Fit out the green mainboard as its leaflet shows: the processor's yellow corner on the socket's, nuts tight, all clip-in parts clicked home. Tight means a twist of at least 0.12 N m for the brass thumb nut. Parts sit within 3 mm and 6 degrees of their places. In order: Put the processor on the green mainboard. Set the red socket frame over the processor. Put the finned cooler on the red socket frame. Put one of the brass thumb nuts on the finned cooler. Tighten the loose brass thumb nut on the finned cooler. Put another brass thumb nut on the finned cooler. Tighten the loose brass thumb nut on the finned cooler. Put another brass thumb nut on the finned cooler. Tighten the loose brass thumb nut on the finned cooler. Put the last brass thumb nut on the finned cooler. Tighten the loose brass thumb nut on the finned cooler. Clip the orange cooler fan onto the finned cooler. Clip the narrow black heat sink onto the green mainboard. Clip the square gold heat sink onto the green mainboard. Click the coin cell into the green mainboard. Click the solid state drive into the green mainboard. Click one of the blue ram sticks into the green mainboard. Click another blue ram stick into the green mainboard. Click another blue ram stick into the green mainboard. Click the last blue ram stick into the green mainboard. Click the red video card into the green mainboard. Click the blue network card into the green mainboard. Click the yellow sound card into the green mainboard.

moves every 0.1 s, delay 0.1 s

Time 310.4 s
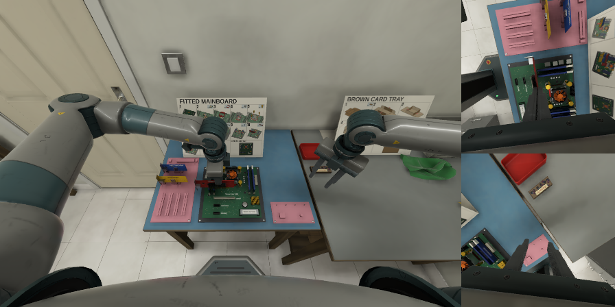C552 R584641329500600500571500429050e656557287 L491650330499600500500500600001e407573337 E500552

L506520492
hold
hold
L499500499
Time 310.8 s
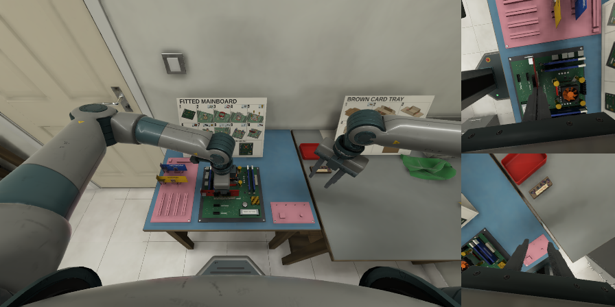C552 R584641329500600500571500429050e656557287 L494658326500600500500500600001e411579336 E500552

hold
L499499499
L499500499
L499503499
L499506499
L499508499
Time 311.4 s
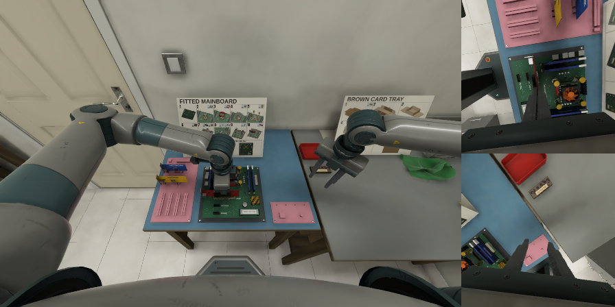C552 R584641329500600500571500429050e656557287 L494659325500600500500500600001e411580336 E500552

L499508499e502501500
L499508499e502501500
L499508499e502504499
L499508499e501504499
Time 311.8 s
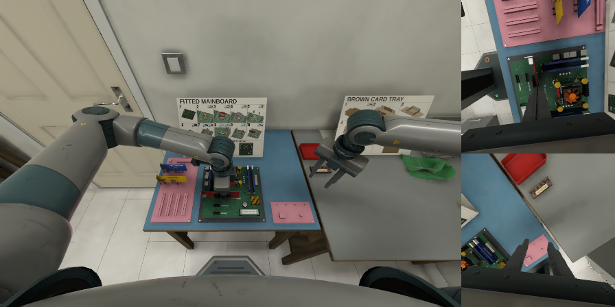C552 R584641329500600500571500429050e656557287 L494661326500600500500500600001e411581336 E500552

L499509499e501506498
L499509499500500500500
L499506499
L499504499
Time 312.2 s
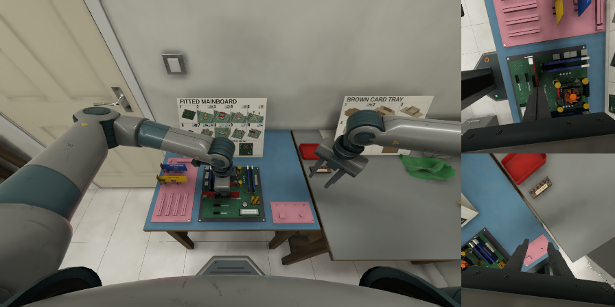C552 R584641329500600500571500429050e656557288 L495662326500600500500500600001e412581336 E500552

L499501499
L499498499
L499497499
hold
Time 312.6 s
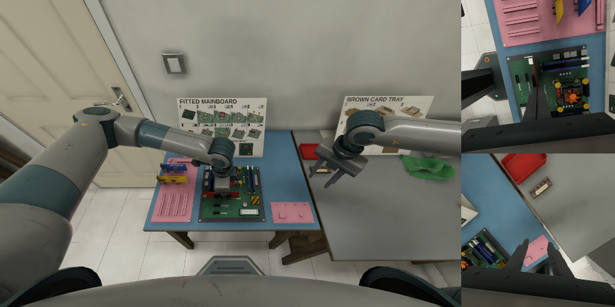C552 R584641329500600500571500429050e656557287 L495662326500600500500500600001e412581336 E500552

hold
L499497499500500500512
hold
hold
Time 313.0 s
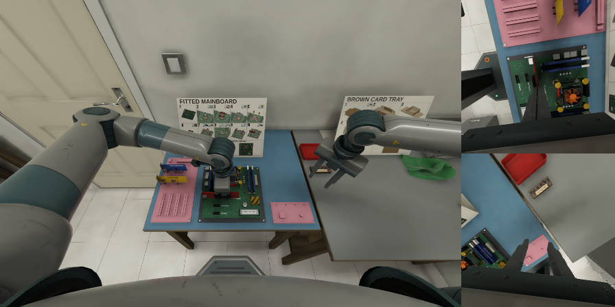C552 R584641329500600500571500429050e656557287 L495662326500600500500500600013e411581336 E500552

hold
hold
hold
L498488499
L496476501
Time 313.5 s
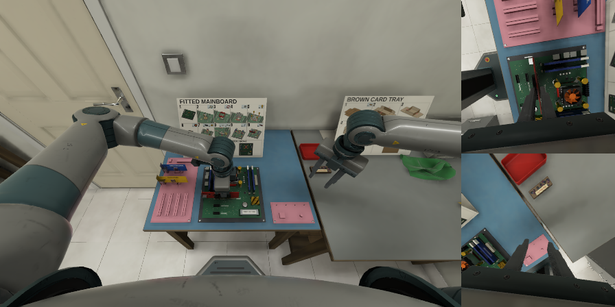C552 R584641329500600500571500429050e656557287 L494661325500600500500500600013e411581336 E500552

L483467509
L468467519
L453474528
L445482533500500500509
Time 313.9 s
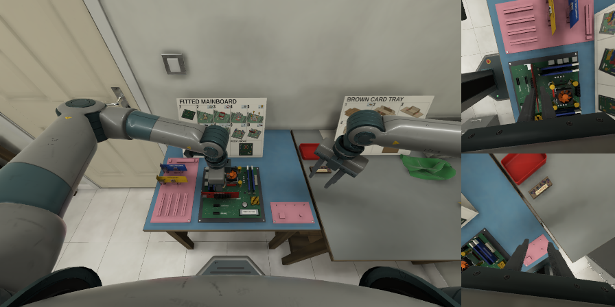C552 R584641329500600500571500429050e656557287 L488652329500600500500500600013e406575336 E500552

L440491535
L439496537
L438500537e452487474
L438503537
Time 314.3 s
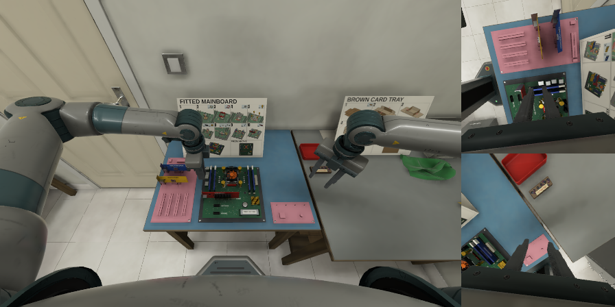C552 R584641329500600500571500429050e656557287 L468649343500600500500500600022e385568327 E500552

L438505537
L439507536
L442508534
L447509531
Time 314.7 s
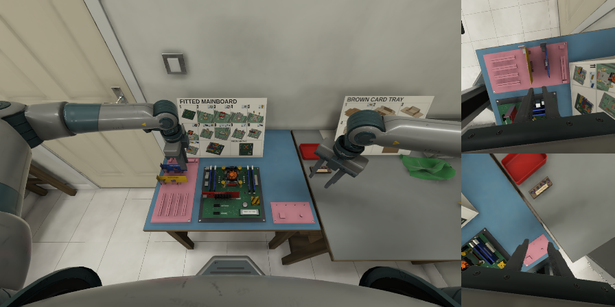C552 R584641329500600500571500429050e656557287 L448651355500600499500501600022e373566318 E500552

L457509526
L467508519
L480505511
hold
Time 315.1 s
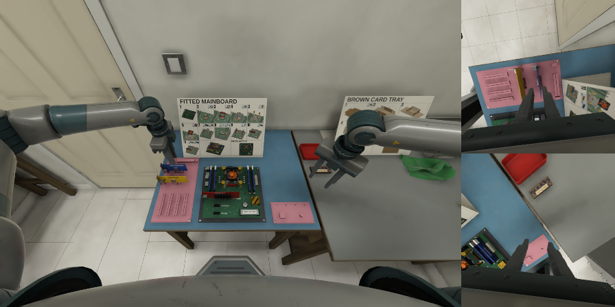C552 R584641329500600500571500429050e657557287 L436654362500600500500500600022e368566314 E500552

hold
hold
hold
L500506499
L501513498
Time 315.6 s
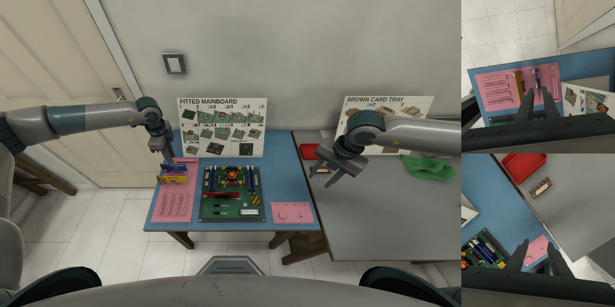C552 R584641329500600500571500429050e656557287 L435654363500600500500500600022e368566314 E500552

L501518498
L500519498e505508503
L500518499
L500517499
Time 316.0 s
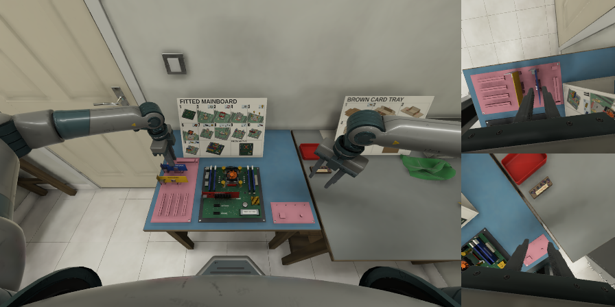C552 R584641329500600500571500429050e656557287 L435660362500600500500500600022e369569314 E500552

L500516499
L500515499
L499511499
hold
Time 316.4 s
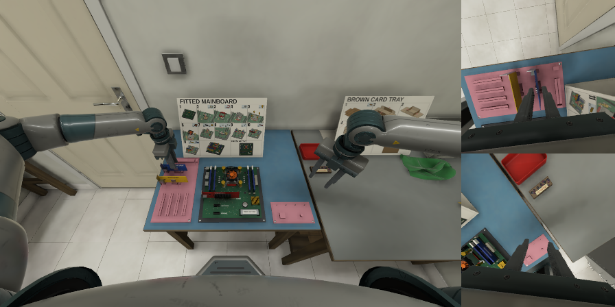C552 R584641329500600500571500429050e656557287 L435665362500600500500500600022e370571315 E500552

hold
hold
L500499499501500500478
hold
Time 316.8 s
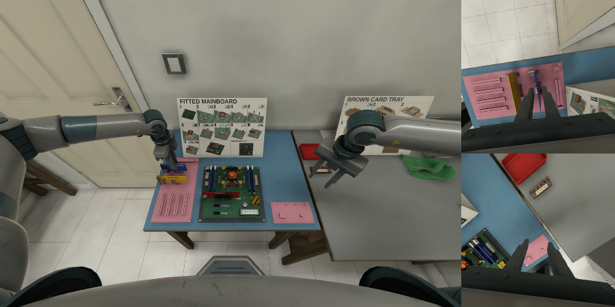C552 R584641329500600500571500429050e656557287 L435666362500600500500500600022e370572314 E500552

hold
hold
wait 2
L501488498
L503476496
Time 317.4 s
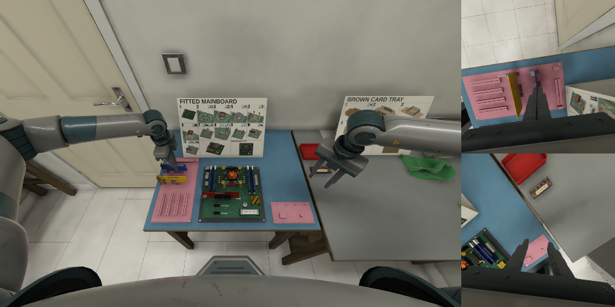C552 R584641329500600500571500429050e656557287 L435666362500600501500499600000e370572314 E500552

L513464488
L523458478
L534457469499500500500
L539458465e512482514
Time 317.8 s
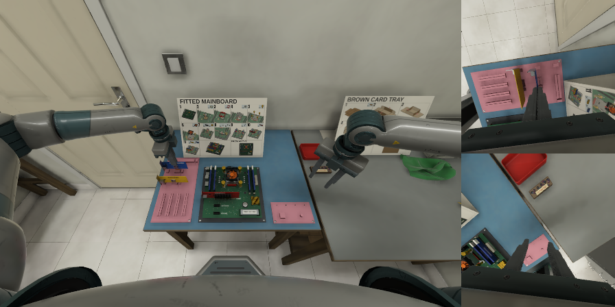C552 R584641329500600500571500429050e657557287 L440655358500600501500499600000e370567315 E500552

L543461461
L545463459
L547467458
L548470456
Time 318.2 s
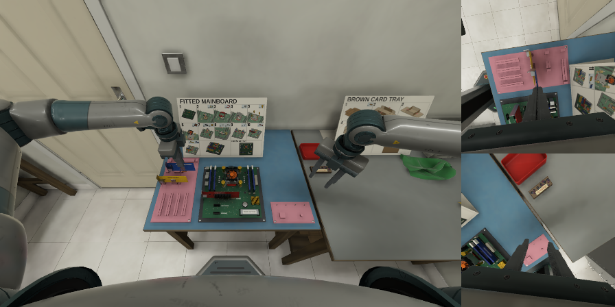C552 R584641329500600500571500429050e656557287 L452644348500600501499499600000e373562319 E500552

L549475455
L550480455
L551489454e550499529
L550500454
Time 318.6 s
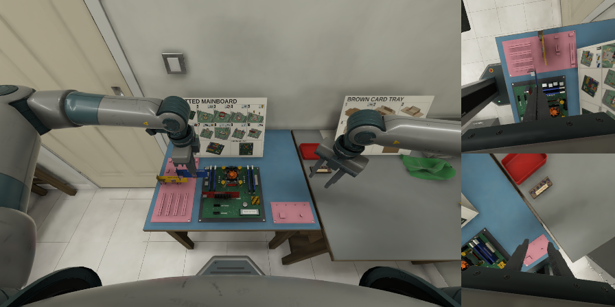C552 R584641329500600500571500429050e656557287 L470635332500600501499499600000e388560330 E500552

L544518459
L536536466
L524548477
L513552487
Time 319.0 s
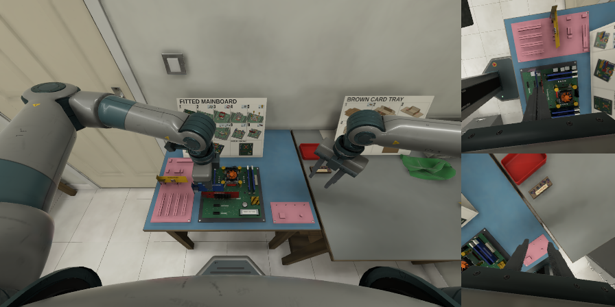C552 R584641329500600500571500429050e656557287 L483640321499600500499500600000e400565336 E500552

L504546494
L500537497e502524495
L499522498
hold
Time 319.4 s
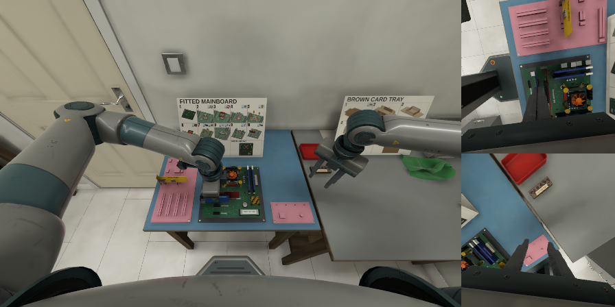C552 R584641329500600500571500429050e656557287 L487655318499600500499500600000e405577335 E500552

hold
L499500499
L499500499
hold
L499501499
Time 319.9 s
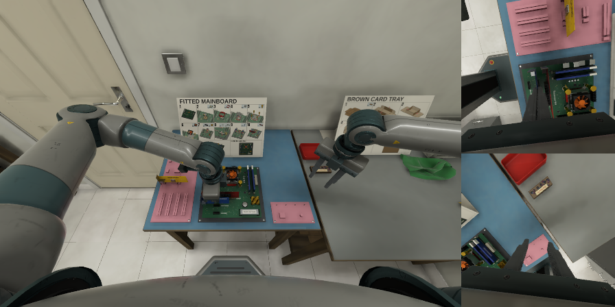C552 R584641329500600500571500429050e656557287 L487658318500600500500500600000e405578334 E500552

L499504499
L499507499
L499508499
L499508499
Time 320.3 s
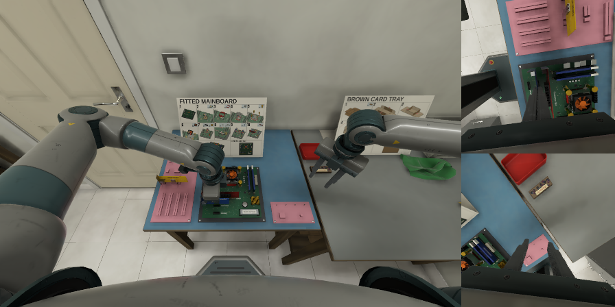C552 R584641329500600500571500429050e656557287 L487660318500600500500500600000e405579334 E500552

L499508499
L499508499
L499508499
L499509499
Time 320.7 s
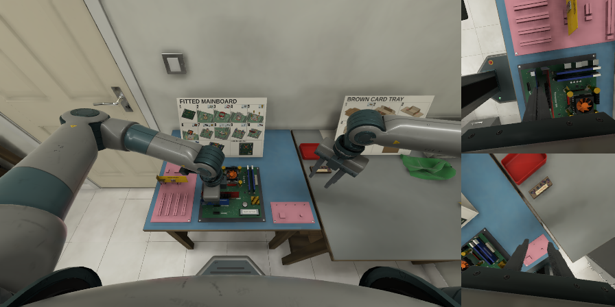C552 R584641329500600500571500429050e656557287 L487662318500600500500500600000e405581334 E500552

L499509499500500500500
L499507499
L499504499
L499502499
L499499499
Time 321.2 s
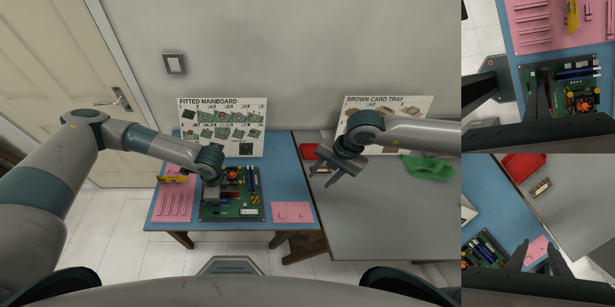C552 R584641329500600500571500429050e656557288 L487662318499600500500500600000e405581334 E500552

L499498499
hold
hold
L499498499500500500513
hold
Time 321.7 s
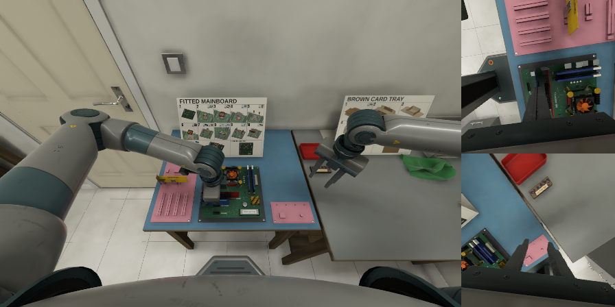C552 R584640329500600500571500429050e656557287 L487662318500600500500500600000e405581334 E500552

hold
hold
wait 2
L499487499
L496475501
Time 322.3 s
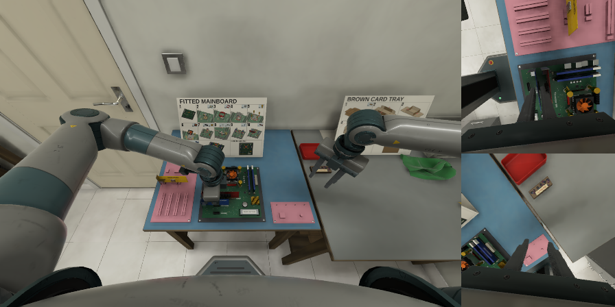C552 R584641329500600500571500429050e656557287 L487661318499600500500500600013e405581334 E500552

L483466509
L467466517
L452474525e448468483
L442483530500500500508
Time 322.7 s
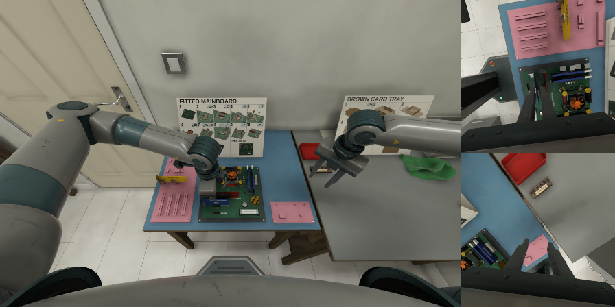C552 R584641329500600500571500429050e656557287 L482653320499600500500500600013e399574333 E500552

L437492533
L436499535
L436503535
L437506534
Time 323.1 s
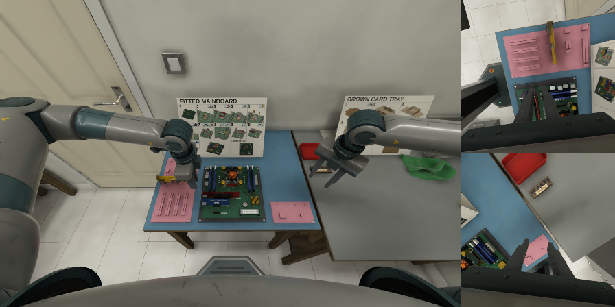C552 R584640329500600500571500430050e656557287 L461649332500600500500500600021e376566321 E500552

L440508532e460492467
L445510529e469494472
L455510524e478496479
L466509518
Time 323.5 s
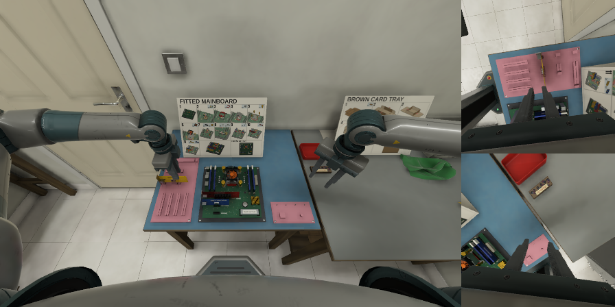C552 R584640329500600500571500429050e657557287 L444651342500600500500500600021e367564313 E500552

L479506511
hold
hold
hold
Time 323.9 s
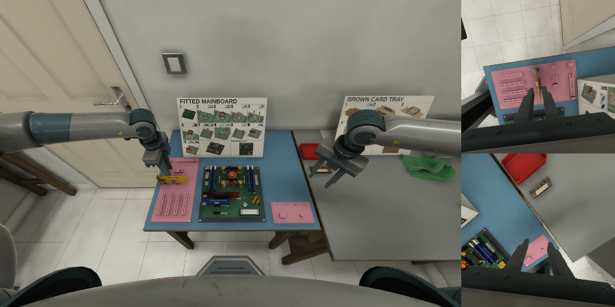C552 R584641329500600500571500429050e657557287 L435654347500600500500500600021e363564309 E500552

hold
L500507498
L500514498
L500518498
L500518498
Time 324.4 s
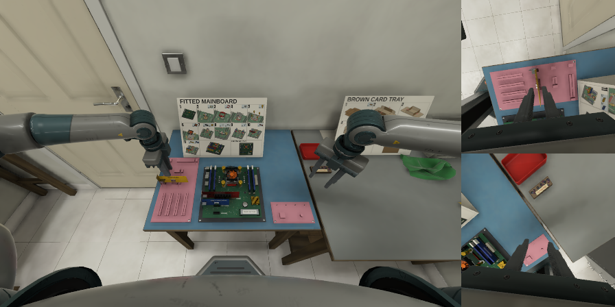C552 R584641329500600500571500429050e656557287 L435657347499600500500500600021e363566309 E500552

L500517498
L500517498
L500517499
L500516500
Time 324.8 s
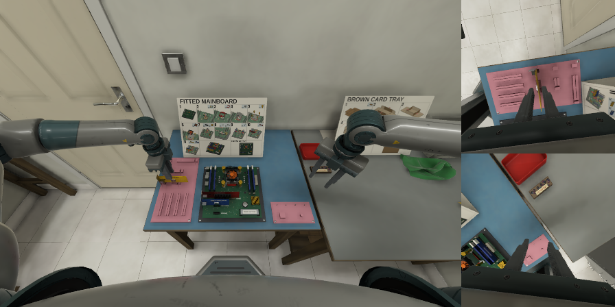C552 R584641329500600500571500429050e656557287 L435662346499600500500500600021e364568309 E500552

L500511499
hold
hold
hold
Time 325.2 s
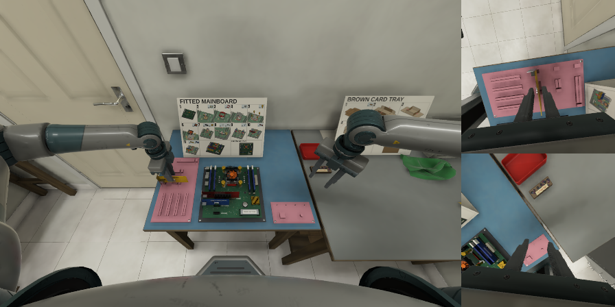C552 R584641329500600500571500429050e656557287 L435666346499600500500500600021e364571309 E500552

L500499499501500499479
hold
hold
L500499499500500500500
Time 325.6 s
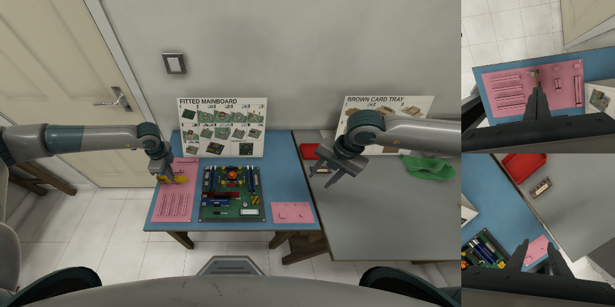C552 R584641329500600500571500429050e656557287 L435666346500600501500499600001e364571309 E500552

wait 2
L502488497
L506476494
L518464486e504483508
L530459477
